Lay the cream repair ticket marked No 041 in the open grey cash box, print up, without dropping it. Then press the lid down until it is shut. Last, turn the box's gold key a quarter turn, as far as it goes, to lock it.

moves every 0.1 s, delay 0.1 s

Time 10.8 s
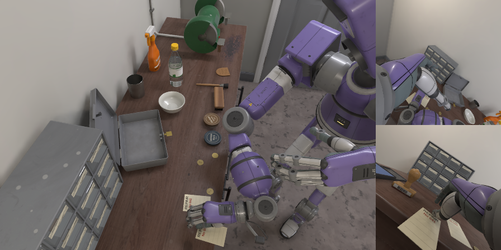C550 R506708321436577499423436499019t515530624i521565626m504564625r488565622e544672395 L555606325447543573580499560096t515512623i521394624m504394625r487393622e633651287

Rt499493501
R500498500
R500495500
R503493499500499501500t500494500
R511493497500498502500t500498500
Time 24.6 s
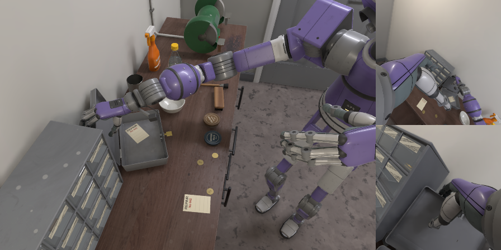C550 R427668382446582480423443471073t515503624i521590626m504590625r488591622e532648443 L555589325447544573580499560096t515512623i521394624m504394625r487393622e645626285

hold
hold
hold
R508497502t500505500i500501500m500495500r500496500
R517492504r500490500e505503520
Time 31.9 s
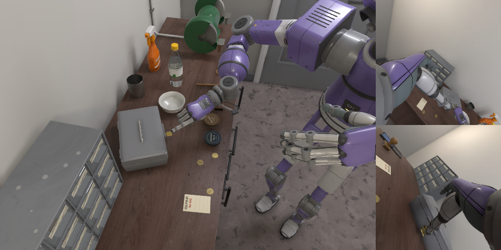C550 R495683401432573490453446430070t515489623i515605624m506544576r490540568e559643494 L555589325447544573580499560096t515512623i521394624m504394625r487393622e645626285

R500501500503498501500t500506501i500494502
R500502501506495502500t500512501i500489502
R499504503512492503500t500514501i500488501
R498506505519488505500t500512500i500489500
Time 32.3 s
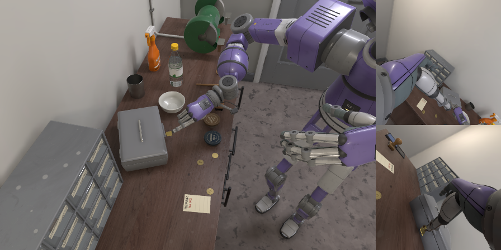C550 R495684401432572491457450425058t515497625i515597626m506544575r490540566e558642494 L555589325447544573580499560096t515512623i521394624m504394625r487393622e645626285

R497508505524485506500t500511500i500491500
R497508505525484506500t500512500i500489500
R498509506526483505500t500513500i500489500
R498509507526483505500t500511500i500490500
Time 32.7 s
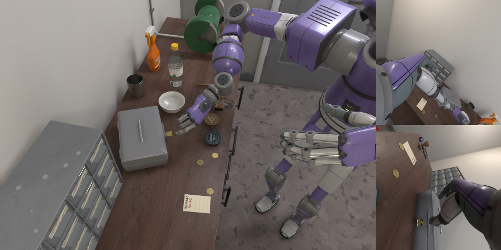C550 R493687404426567500479476405037t515512625i515584626m506544575r490540566e552629493 L555589325447544573580499560096t515512623i521394624m504394625r487393622e645626285

R498508507526484506500t500509500i500489500
R498509506525484506500t500508500i500489500
R498509506525483506500t500501499i500495499m500500499
R498509507526483506500t500507498i501490498m500500497r500500497
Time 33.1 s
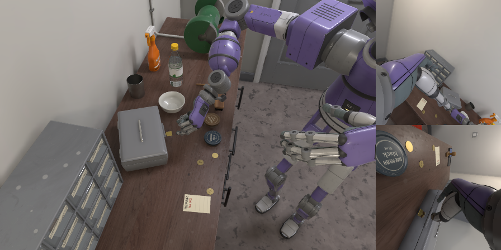C550 R492690407420560505503512401019t515523625i515571626m506544575r490540566e549624492 L555589325447544573580499560096t515512623i521394624m504394625r487393622e645626285

R497510507527483506500t500502500i500498500m499500500r501500500
R496512506526484506500t500502500i500497500m500500501
R493515504523485505500t500504499i500495499m500500499r500500499
R489520501518488504500t500499500i500499500m500500501r500500501
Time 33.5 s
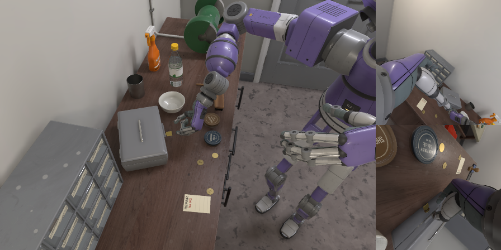C550 R491695409414550506522548415014t515526624i516567625m506543574r491540566e548628490 L555589325447544573580499560096t515512623i521394624m504394625r487393622e645626285

R487522499514491503500t500499501i500502501
R487521498511493503500i499504501
R488515500507495502500
R490509503
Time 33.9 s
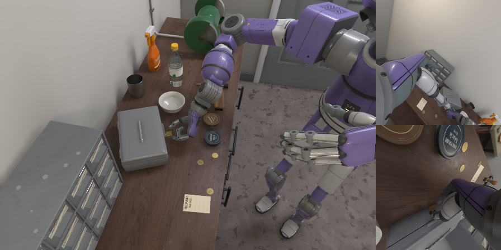C550 R486702409411546504529563428014t515525624i516567626m506543574r490540566e547638486 L555589325447544573580499560096t515512623i521394624m504394625r487393622e645626285

R493504503
hold
hold
Rt500503500i500499500
Rt500507500i500495500
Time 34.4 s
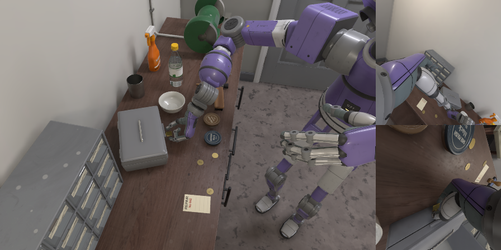C550 R483705409411545503530565430015t515525625i515567625m506543574r491540566e547639485 L555589325447544573580499560096t515512623i521394624m504394625r487393622e645626285

hold
Rt500506500i501494500
Rt500505500i501494500
Rt500505499i501495499m500500499r500500499
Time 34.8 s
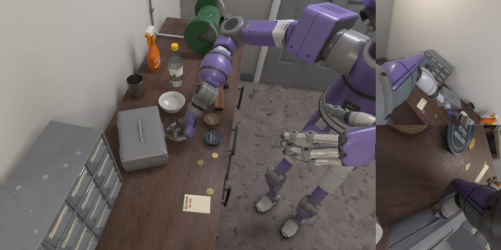C550 R483705409411545503530565430005t515533625i516562626m506543574r491540566e547639485 L555589325447544573580499560096t515512623i521394624m504394625r487393622e645626285

Rt501514495i502486495m500500497r500500497
Rt500504499i500496499m500500499r499500500
Rt500499500i499500500m500500501
Rt501502500i500496499m500500501r500500501
Rt502508497i502490496m500500497r500500497
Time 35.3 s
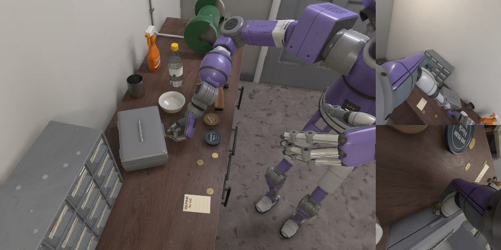C550 R483705410411545504530565430000t515538624i516558625m506543574r490540566e547639485 L555589325447544573580499560096t515512623i521394624m504394625r487393622e645626285

Ri502489496
Rt501507498
Rt501506498i501492497m500500497r500500497
Ri501491497m500500497
R501500501497501499500m500500497r500500497
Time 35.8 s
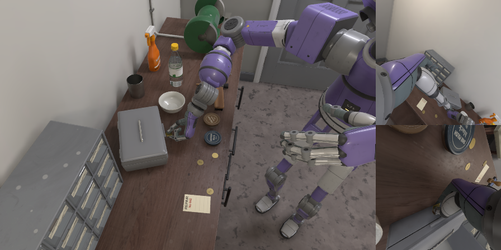C550 R483705410411545504530565430000t515540623i517557625m506544569r490540561e547639485 L555589325447544573580499560096t515512623i521394624m504394625r487393622e645626285

R501499501493503498500m500500497r500501497
R500499501488505497500
R500499500481508495500t503505499i501492498m500500497r500501498
R500499501476510493500i501493498m500500497r500501498
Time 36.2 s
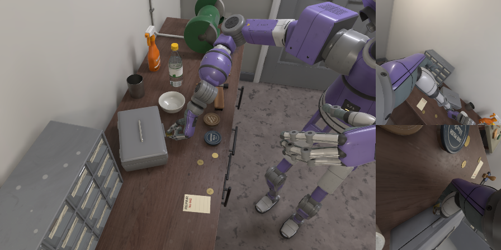C550 R483705410412548503529558423000t514539623i516557625m506544566r490541558e548638486 L555589325447544573580499560096t515512623i521394624m504394625r487393622e645626285

R500499501473510493500t504505499
R500499500473510493500t504504499i501494498m500501498r500501499
R500499500473511492500t505502499i500496498m500501500r500501500
R500499500472512492500t505501500i499497499m500500502r500500502
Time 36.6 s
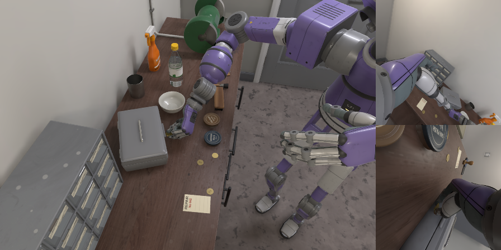C550 R483705410418557495519519404000t509538623i517558625m506544563r490542556e551637490 L555589325447544573580499560096t515512623i521394624m504394625r487393622e645626285

R499499501473512492500t506501500i499499499m500499504r500499503
R499498502473512491500t507503500i499497499m500499504r500499503
R498498501474513491500t508504500i500495499m500500502
R498498501475514490500t508505500i500493498m500501499r500501500
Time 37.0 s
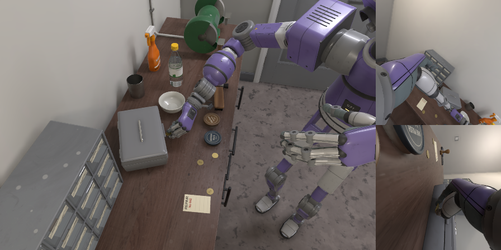C550 R483705410425564485501479402000t507538623i517558625m506544567r490541559e561648493 L555589325447544573580499560096t515512623i521394624m504394625r487393622e645626285

R498498501476514490500m500501498r500501498
R498499501476514489500t510504500i500496498
R499499501475516489500t510503500i499498499r500500499
R499499501476517490500t511502501i499500500m500499501r500499501
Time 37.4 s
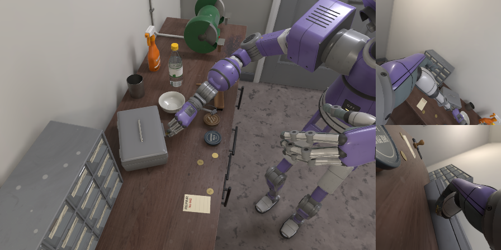C550 R483705410431569477477449417000t505537623i517556625m506545566r490542558e571660491 L555589325447544573580499560096t515512623i521394624m504394625r487393622e645626285

R500502500478517490500t509501501m500499503r500499503
R501504499478518490500i500498499r500499503
R502504498478518491500t507500500m500500503r500499503
R502504497479519491500t508499501i500499500m500500503r500499502
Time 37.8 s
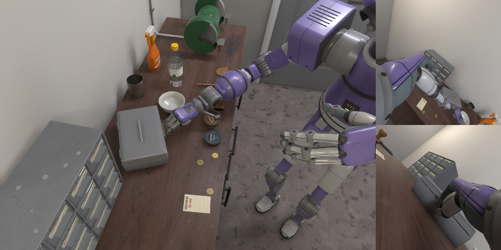C550 R482703411434569471451431447000t507539623i516558625m506544568r490541561e584676481 L555589325447544573580499560096t515512623i521394624m504394625r487393622e645626285

R502504495478519490500r500500502
R502503494479518491500t508500501i500498500
R502502494480518491500t510494502i500501500m500500502r500500504
R502502494485515493500t511492503m500500502
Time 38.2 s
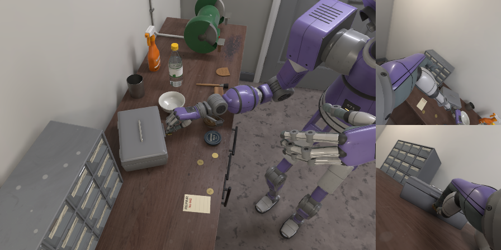C550 R482704411434568468433427485000t507542622i516556625m506544571r490541563e598689459 L555589325447544573580499560096t515512623i521394624m504394625r487393622e645626285

R502502494492508496500t512490503m500500502
Rt512489504m500500502
Rt512488504
R501502494500499499500t511487503
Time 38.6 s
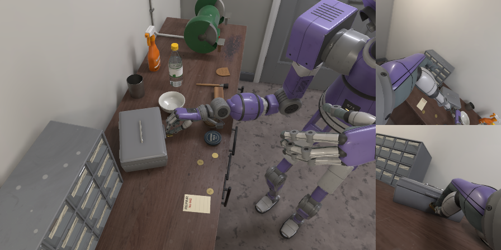C550 R482704411433567468429430500000t514541623i516558625m506543573r490540566e604692443 L555589325447544573580499560096t515512623i521394624m504394625r487393622e645626285

Rt508487503
Rt506487503
R500500500500500500500t505487503
Rt504486503
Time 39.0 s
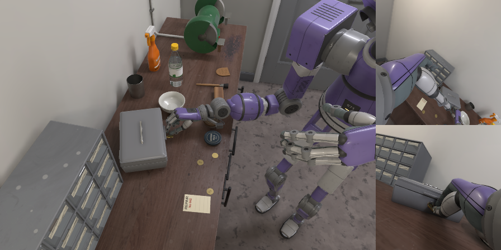C550 R482704411433567468429430500000t518539623i516558625m506543574r490540566e604693443 L555589325447544573580499560096t515512623i521394624m504394625r487393622e645626285

Rt502487503
Rt500489502
Rt499490502
hold
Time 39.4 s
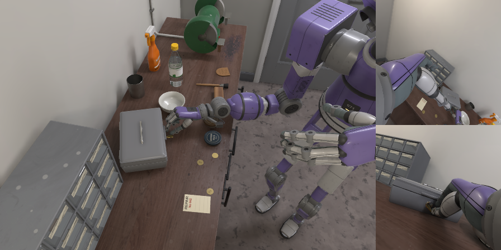C550 R482703412433567468429430501005t519531626i516558625m506543574r490540566e604692443 L555589325447544573580499560096t515512623i521394624m504394625r487393622e645626285

Rt499497500e498499506
Rt499501500e496498514
Rt499504499e496498518
Rt499506499e495497518
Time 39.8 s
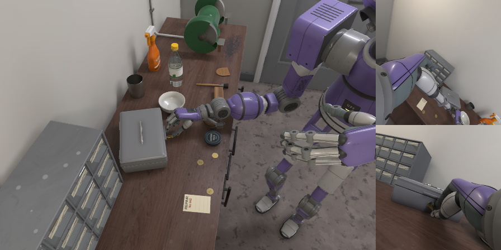C550 R482704411433567468429430500010t517526626i516558625m506543574r490540566e603692446 L555589325447544573580499560096t515512623i521394624m504394625r487393622e645626285

Rt499507499e495497517
Rt500508499e495496517
Rt501508499e494496517
Rt501507499e493495518
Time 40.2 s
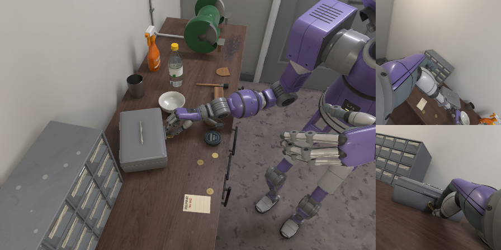C550 R482704411433567468429430500004t514532625i516558625m506543574r490540566e601691453 L555589325447544573580499560096t515512623i521394624m504394625r487393622e645626285

R500500499t501506498e493495518
Re491493519
Rt502504499e490492521
Re489491521
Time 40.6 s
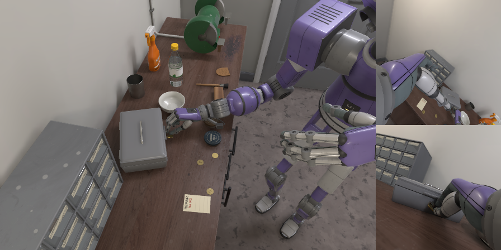C550 R482703411433567468429430500000t514538624i516558625m506543574r490540566e598689460 L555589325447544573580499560096t515512623i521394624m504394625r487393622e645626285

R502498502t502501500
R505496504499502499500t502499500
R508496503497506497500t500497500
R509496501495510495500t499497501
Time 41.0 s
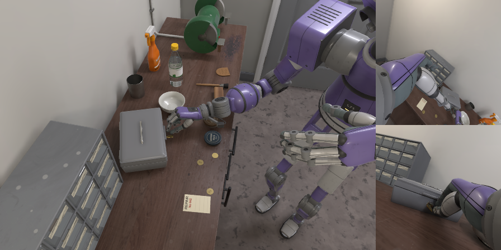C550 R484703412433568469428430502000t516539624i516558625m506543574r490540566e596686467 L555589325447544573580499560096t515512623i521394624m504394625r487393622e645626285

R510497499494514494500t499497501e511507483
R511497499493515493500e510507482
R511497499493515494500e508506482
R510498498494515496500e505506483
